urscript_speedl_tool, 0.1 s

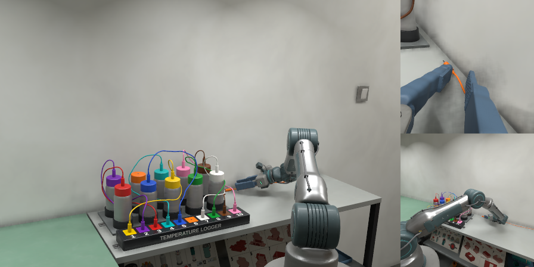R 209 662 1856, -86 38 35, 36 -5 93, 32. Base. Camera 691, 1 22 98, 100 -3 0

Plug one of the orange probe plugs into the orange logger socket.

speedl(in_tool([-0.042, -0.026, 0.003, 0.00, 0.00, 0.00]), a=5)
rq_move(164)
set_base([0.000, 0.000, 0.00])
